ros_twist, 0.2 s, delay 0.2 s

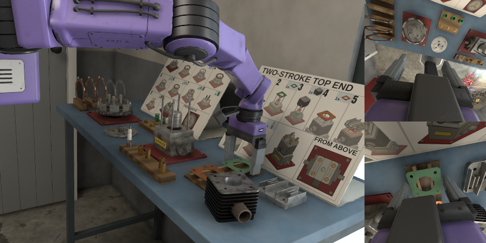R 600 -321 28, 0 0 -100, -4 -100 0, 89. L 488 203 304, 0 0 -100, 0 -100 0, 94. Base. Camera -61 -867 371, 61 75 -28, 79 -61 8

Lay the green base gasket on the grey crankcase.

right_twist: {linear: {x: 0.004, y: -0.003, z: -0.001}, angular: {x: 0.00, y: 0.00, z: 0.00}}
right_gripper: {position: 0.066}
left_twist: {linear: {x: 0.000, y: 0.000, z: 0.000}, angular: {x: 0.00, y: 0.00, z: 0.00}}
left_gripper: {position: 0.094}
cmd_vel: {linear: {x: 0.000, y: 0.000}, angular: {z: 0.00}}
